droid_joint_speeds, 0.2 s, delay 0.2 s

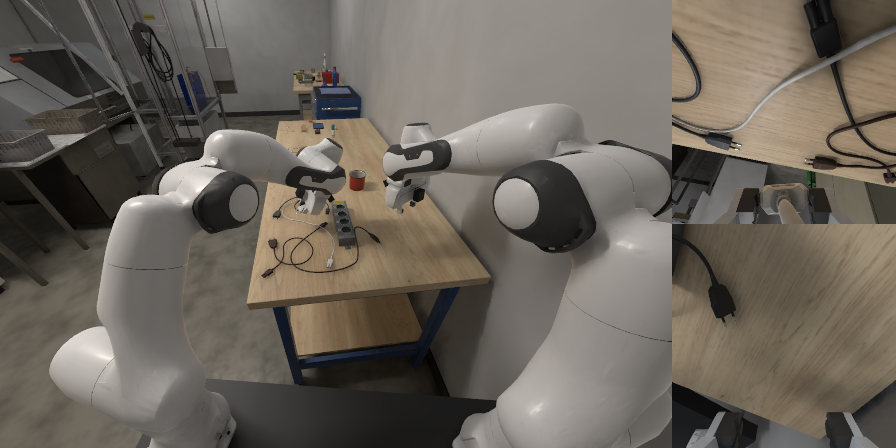R joints 20 18 -5 101 -1 66 -28, 662 -202 162, -7 -6 -100, 68 -73 0, 58. L joints 13 38 10 78 -29 81 -34, 716 187 107, -9 44 -89, -91 -39 -11, 34. Camera -79 6 666, 78 5 -63, 7 -100 0

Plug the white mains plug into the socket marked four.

[0.00, 0.00, 0.00, 0.00, 0.00, 0.00, 0.00, 0.27, -0.14, -0.36, 0.13, 0.53, 0.32, -0.69, 0.28, 0.99]
